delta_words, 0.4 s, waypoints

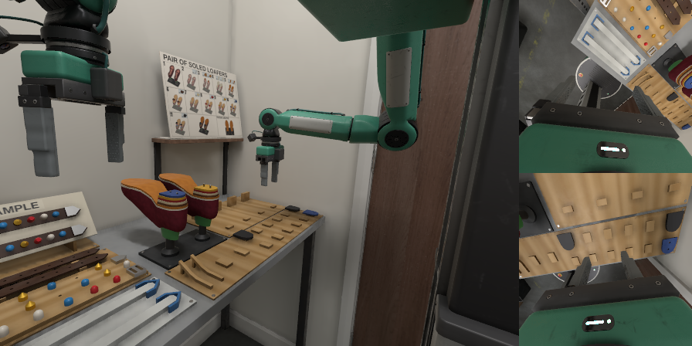R 43 181 866, 2 100 3, 54 -3 84, 58. L -227 52 336, 0 100 0, 7 0 100, 110. Base. Camera 353, 1 18 98, 100 -5 0

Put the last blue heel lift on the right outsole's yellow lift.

R right 104 down 64 away 88 tipaway 1 L right 0 B500500500
